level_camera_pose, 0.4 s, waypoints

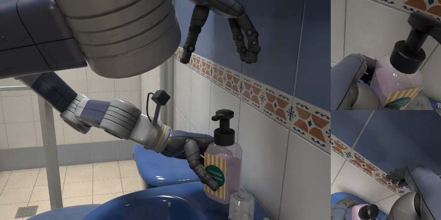R 95 83 606, 0 100 0, 98 0 20, 96, tips 15 -12 123, 21 106 124, 4 106 125, -13 107 122, -28 104 102. L 116 320 583, 57 60 -56, -72 4 -69, 51, tips 15 -13 124, 20 -79 125, 3 -79 125, -13 -79 121, -28 -75 109. Camera 1203, 0 29 96, 100 0 0
R524521402500600500598500520096t500500500i500500500m500500500r500500500l500500500 L529580396557560444428504431051t500500500i500500500m500500500r500500500l500500500

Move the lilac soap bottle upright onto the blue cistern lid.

L520580431560561448432503427036t502468493i500519497m501510498r500505499
